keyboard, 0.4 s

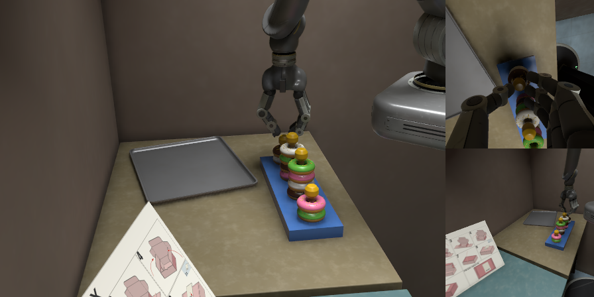R 147 502 1250, 2 100 0, 98 -2 -17, 19, tips 0 -22 176, 30 21 178, 0 20 178, -30 21 177. Camera 629, -1 40 91, 100 3 0

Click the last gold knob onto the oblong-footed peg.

> r4 x13 thumb 0 4 0 index 0 -5 0 middle 0 -6 0 ring 0 -3 0
